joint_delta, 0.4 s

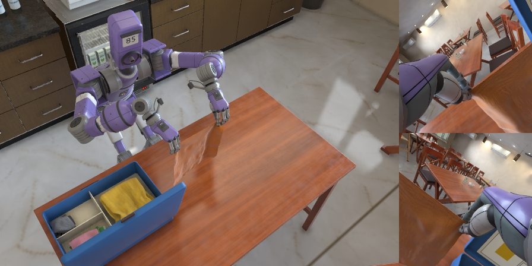R joints 137 34 -68 92 60 -78 48, 658 -86 315, 30 9 -95, 94 14 31, 0, tips 14 40 125, 22 50 126, 3 47 126, -13 47 122. L joints 140 41 -71 91 66 -74 40, 663 137 328, 31 -6 -95, -93 18 -32, 0, tips 14 -41 124, 21 -49 125, 4 -48 126, -13 -47 122. Torso joints 264. Base. Camera 1401 -590 1486, -49 41 -77, 61 79 3

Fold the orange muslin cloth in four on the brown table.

R507490495486501500468500t502514495i498492497m501495498r500501500 L488508502505507510486500t503487495i499508497m500504498r500499500 B500500500
